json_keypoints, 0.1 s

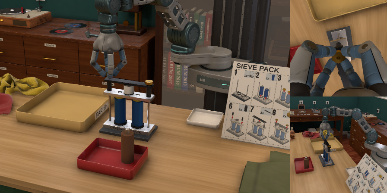R 632 -208 233, 0 0 -100, -68 73 0, 21, tips 0 -20 154, 20 0 155, 0 20 155, -20 0 155. Base. Camera 1859 668 777, -79 -46 -39, -51 86 1
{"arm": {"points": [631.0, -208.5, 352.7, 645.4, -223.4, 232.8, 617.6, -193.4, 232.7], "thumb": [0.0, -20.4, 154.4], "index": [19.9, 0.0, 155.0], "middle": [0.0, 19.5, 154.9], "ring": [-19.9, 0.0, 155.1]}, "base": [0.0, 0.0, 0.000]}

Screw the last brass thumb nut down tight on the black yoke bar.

{"arm": {"points": [631.0, -208.5, 347.6, 640.5, -218.1, 227.7, 622.6, -198.8, 227.6], "thumb": [0.0, 3.7, 140.4], "index": [-18.4, 0.0, 127.2], "middle": [0.0, -17.9, 127.8], "ring": [19.0, 0.0, 126.1]}}
